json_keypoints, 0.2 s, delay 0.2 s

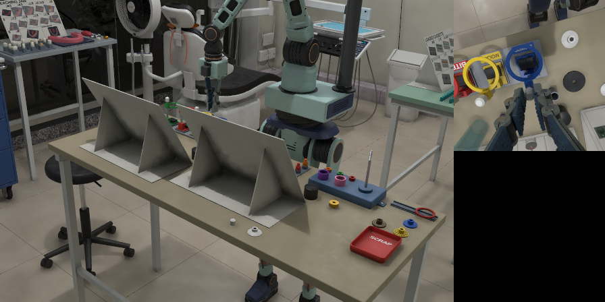R 267 -224 1016, 0 0 -100, 1 100 0, 15. Base. Camera 1661 1005 1676, -70 -58 -41, -65 76 3
{"arm": {"points": [267.5, -223.5, 1136.2, 267.1, -241.4, 1016.2, 267.4, -206.8, 1016.1]}, "base": [0.0, 0.0, 0.000]}

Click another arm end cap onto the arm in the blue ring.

{"arm": {"points": [265.3, -224.5, 1124.9, 264.3, -238.2, 1004.9, 264.5, -210.2, 1004.9]}}
